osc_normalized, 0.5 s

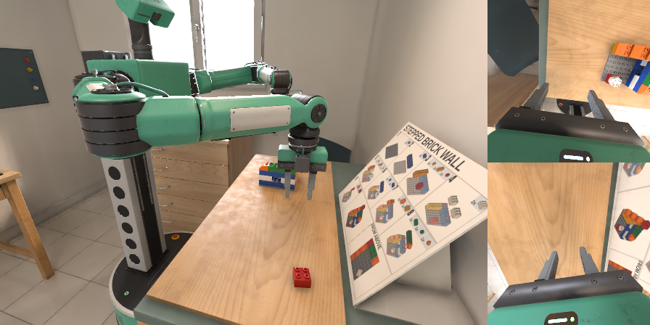R 667 -259 112, 0 0 -100, 99 11 0, 44. L 537 190 160, 0 0 -100, -4 -100 0, 80. Base. Camera 690 -795 406, -28 89 -37, 96 30 -1

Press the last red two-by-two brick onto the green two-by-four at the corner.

[0.112, -0.703, -0.158, 0.009, -0.007, 0.116, 0.21, 0.000, -0.002, 0.000, 0.000, 0.000, 0.000, -0.45, 0.000, 0.000, 0.000]
